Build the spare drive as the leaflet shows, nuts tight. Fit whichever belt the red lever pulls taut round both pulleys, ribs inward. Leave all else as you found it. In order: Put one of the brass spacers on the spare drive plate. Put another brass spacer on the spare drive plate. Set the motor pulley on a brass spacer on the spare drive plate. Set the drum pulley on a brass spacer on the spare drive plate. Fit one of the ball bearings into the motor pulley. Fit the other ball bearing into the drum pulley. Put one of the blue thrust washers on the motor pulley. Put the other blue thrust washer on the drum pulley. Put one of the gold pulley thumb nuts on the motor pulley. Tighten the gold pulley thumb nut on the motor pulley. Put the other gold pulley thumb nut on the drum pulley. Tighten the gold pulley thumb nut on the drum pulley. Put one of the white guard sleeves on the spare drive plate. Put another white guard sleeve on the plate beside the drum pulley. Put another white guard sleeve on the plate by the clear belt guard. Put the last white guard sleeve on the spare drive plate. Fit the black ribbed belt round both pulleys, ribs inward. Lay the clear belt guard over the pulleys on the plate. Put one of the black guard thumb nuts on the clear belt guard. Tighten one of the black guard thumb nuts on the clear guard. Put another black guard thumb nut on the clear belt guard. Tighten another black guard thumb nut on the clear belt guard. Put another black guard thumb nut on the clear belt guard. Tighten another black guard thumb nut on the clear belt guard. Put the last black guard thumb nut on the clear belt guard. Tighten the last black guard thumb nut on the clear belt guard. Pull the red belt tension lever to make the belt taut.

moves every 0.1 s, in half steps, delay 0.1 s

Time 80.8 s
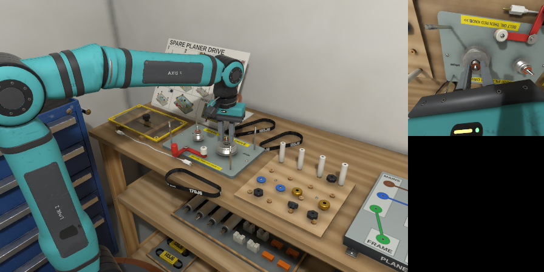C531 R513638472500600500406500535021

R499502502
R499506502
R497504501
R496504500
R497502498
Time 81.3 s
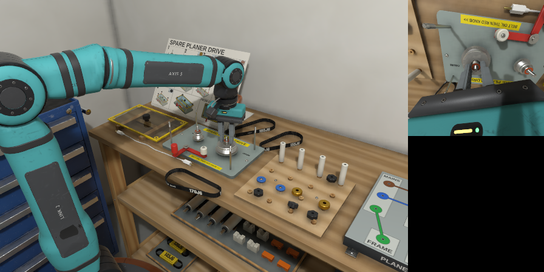C531 R513639472500600500406500535021

hold
R499500497
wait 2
R498502499
hold
R497502501
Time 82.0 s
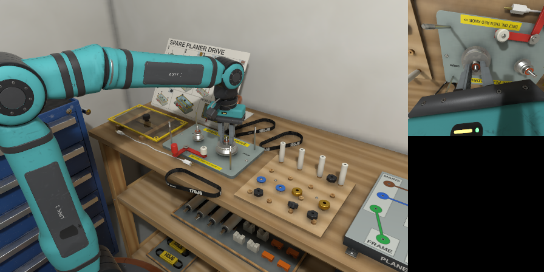C531 R513640472500600500406500535021

R498500499
hold
hold
R498500499
hold
R498502499
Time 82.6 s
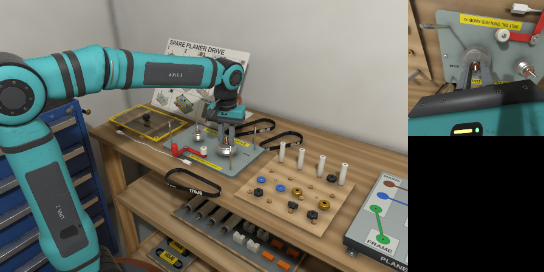C531 R513640472500600500406500535021

hold
hold
R498496499498500499520
R498490499
R498468499
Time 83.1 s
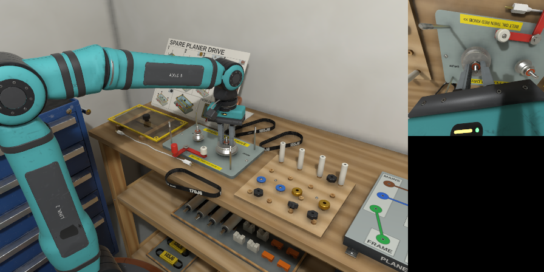C531 R513640472500600500406500535041

R500446493
R510440474500506500500
R526448450500512500500
R546468416500522500500
R564482389500528500500
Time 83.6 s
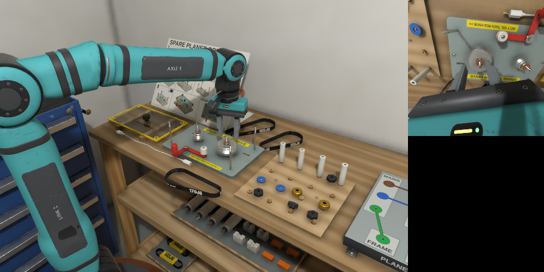C531 R515632468500600499407500538041

R574492367500534500500
R578496360500536500500
R575498365500534500500
R568504378499530497500
R552528405499524497500
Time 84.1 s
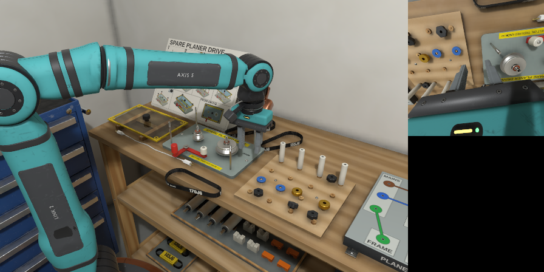C531 R529631444499600500418499557041

R535552435498516499500
R516566463
R507562483498504499500
R500540493
hold
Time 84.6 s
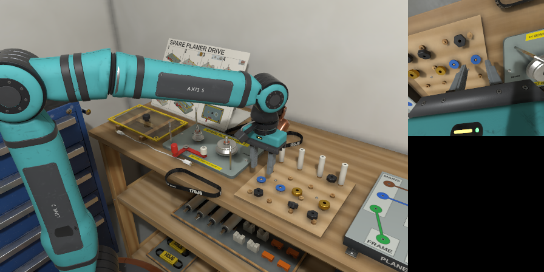C531 R536640434500600500424500564041

R498506499
hold
hold
hold
hold
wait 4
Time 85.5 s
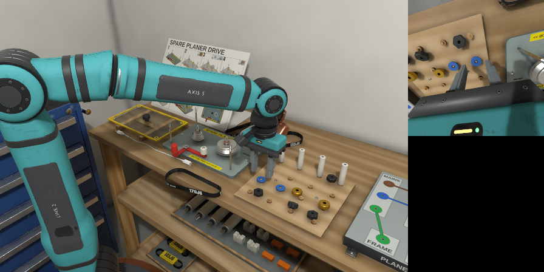C531 R536642434500600500424500565041

R497510498
R497524498
R497534498
R498536499
R498526499
hold
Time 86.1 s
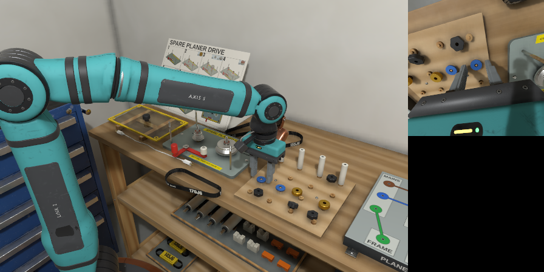C531 R536648433500600500424500565041

hold
hold
hold
R497498501500500500460
hold
hold
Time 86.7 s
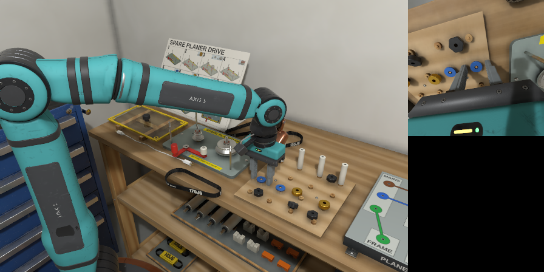C531 R536649433500600500424500565040

hold
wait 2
R498482499
R497462501
R494424503
R487394511
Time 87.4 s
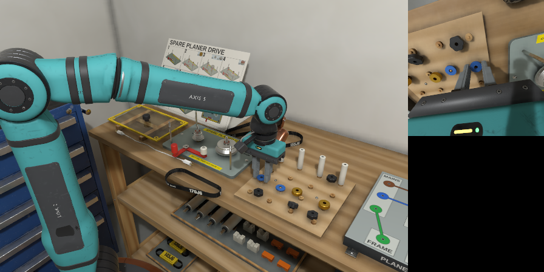C531 R535645434500600500424500565026

R468380535500506500500
R448386562500510500500
R424416592500516500500
R410448612500518500500
R400476622502520501500
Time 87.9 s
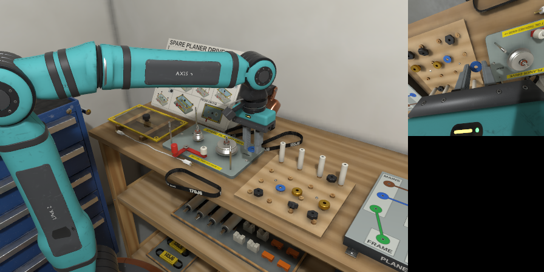C531 R528627444501600499427501569026

R397490628502522501500
R396498629502522501500
R396500629502522501500
R395500631502522501500
R394500628502522501500
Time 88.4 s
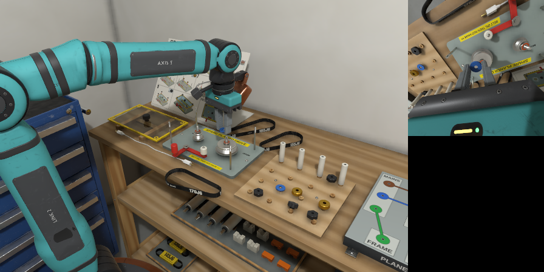C531 R508625468501600499438501578026

R401500621502522501500
R409502609502520501500
R431512585502514501500
R450526559502510501500
R472538532
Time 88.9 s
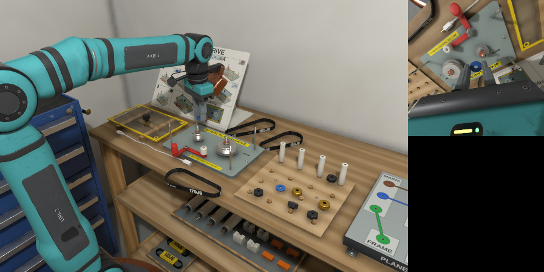C531 R491625490501600499448501586026

R487542515
R495532504
hold
hold
hold
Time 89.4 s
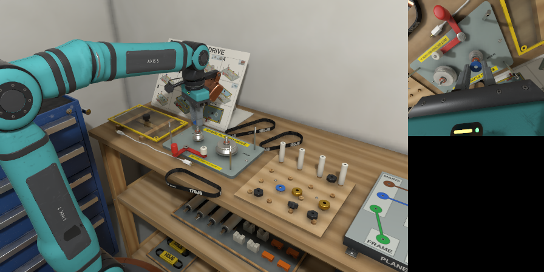C531 R489632492500600500450500587026

hold
R498508499
R498516499
R498528499
R499534497
R501534498
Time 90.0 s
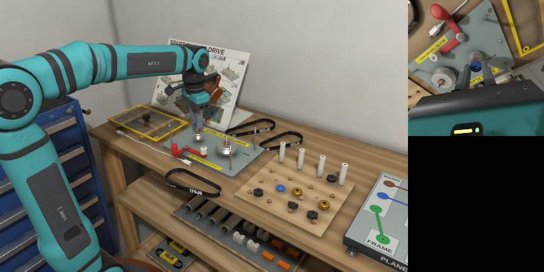C531 R489635492500600499450501587026

R500534500
R498520499
hold
hold
hold
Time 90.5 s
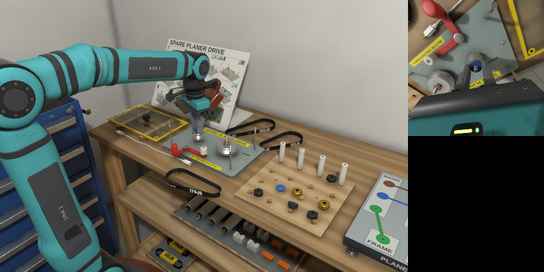C531 R489639492500600500450501586026

R498498499500500500515
R499492497
R500468496
R505446491
R520444473500502500500
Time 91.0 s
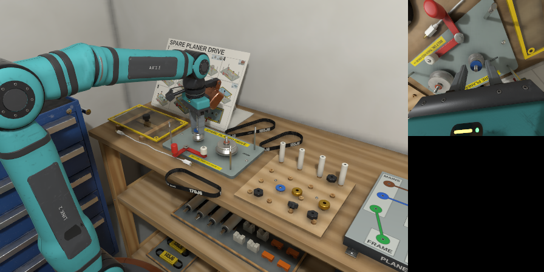C531 R489636492500600500450501586041

R542456448500504500500
R568476417500508500500
R590486392500508500500
R602494374500510500500
R610496365500510500500
